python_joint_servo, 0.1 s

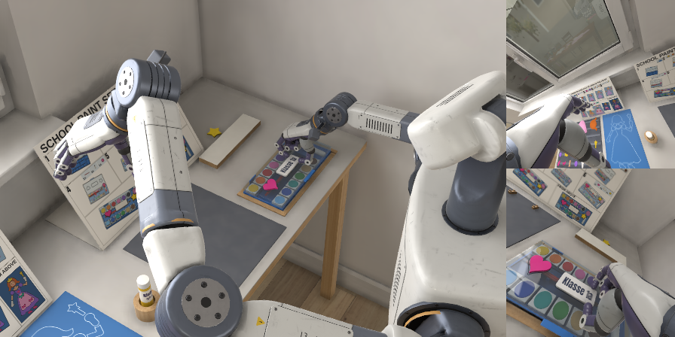R joints -25 51 25 84 65 -46 -3, 402 -619 19, 4 12 -99, 94 -33 0, 16, tips 17 25 107, 17 66 108, 6 45 62, -10 43 56, -22 42 51. L joints 109 9 -73 70 69 -97 57, 625 -9 518, 0 0 -100, -100 0 0, 96, tips 15 12 123, 21 -106 124, 4 -106 125, -13 -107 122, -28 -104 102. Torso joints 659. Base. Camera 204 746 1310, 16 -70 -69, -98 -21 -1
right.servo_j([-0.432, 0.899, 0.445, 1.469, 1.136, -0.799, -0.052])
right.gripper.move(0.016)
right.move_thumb(0.017, 0.025, 0.107)
right.move_index(0.017, 0.066, 0.108)
right.move_middle(0.006, 0.045, 0.062)
right.move_ring(-0.010, 0.043, 0.056)
right.move_little(-0.022, 0.042, 0.051)
left.servo_j([1.909, 0.163, -1.272, 1.223, 1.199, -1.690, 0.993])
left.gripper.move(0.096)
left.move_thumb(0.015, 0.012, 0.123)
left.move_index(0.021, -0.106, 0.124)
left.move_middle(0.004, -0.106, 0.125)
left.move_ring(-0.013, -0.107, 0.122)
left.move_little(-0.028, -0.104, 0.102)
torso.move(0.659)
base.move(0.000, 0.000, 0.000)

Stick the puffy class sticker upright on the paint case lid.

right.servo_j([-0.431, 0.898, 0.443, 1.467, 1.137, -0.797, -0.054])
right.gripper.move(0.021)
right.move_thumb(0.016, 0.020, 0.108)
right.move_index(0.016, 0.070, 0.108)
right.move_ring(-0.011, 0.043, 0.056)
right.move_little(-0.021, 0.041, 0.052)
left.servo_j([1.910, 0.162, -1.272, 1.222, 1.199, -1.690, 0.992])
